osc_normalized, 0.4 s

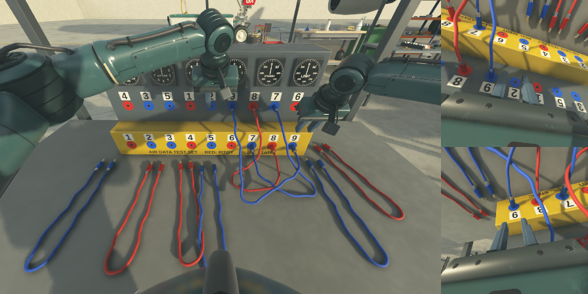R 557 -264 154, 43 -1 -90, 0 100 -1, 28. L 592 16 220, 44 2 -90, -5 100 0, 28. Base. Head 0 40. Camera 115 0 443, 77 0 -64, 0 -100 0

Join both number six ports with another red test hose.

[-0.144, 0.302, 0.331, 0.003, 0.008, 0.085, 0.49, -0.385, 0.404, -0.001, -0.004, 0.003, 0.101, 0.49, 0.000, 0.000, 0.000, 0.000, 0.000]
